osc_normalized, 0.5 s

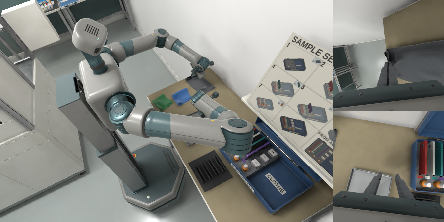R 500 -224 102, 31 0 -95, 1 -100 0, 51. L 624 270 34, -3 61 -79, 6 -79 -61, 2. Base. Camera 135 -803 1078, 12 63 -77, 90 -40 -18

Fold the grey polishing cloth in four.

[0.001, -0.003, 0.000, 0.000, 0.000, 0.000, 0.21, 0.026, -0.152, 0.007, 0.266, 0.026, -0.025, 1.00, 0.000, 0.000, 0.000]
